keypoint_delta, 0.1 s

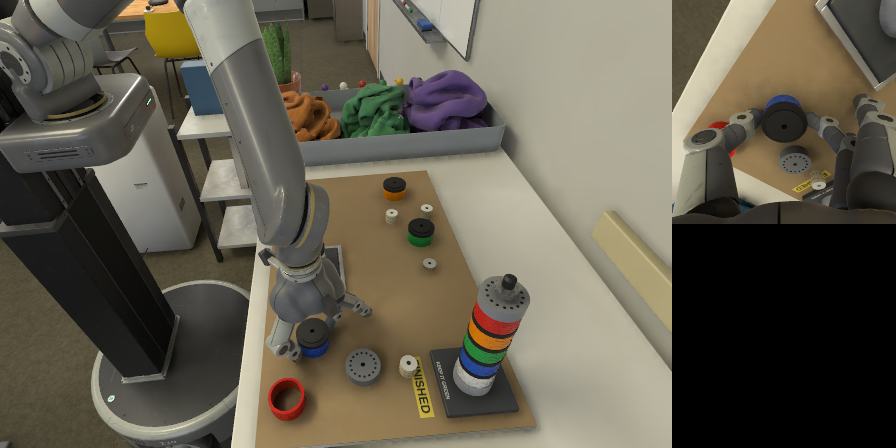R -71 586 368, 0 100 0, 72 0 69, 56, tips 0 -41 176, 30 98 175, 0 38 178, -30 103 173. Base. Camera 626, -3 67 75, 100 5 0

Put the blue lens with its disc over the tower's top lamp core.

R500500500493501493508501506t500495500i500518489m500505500r500515490 B500500500
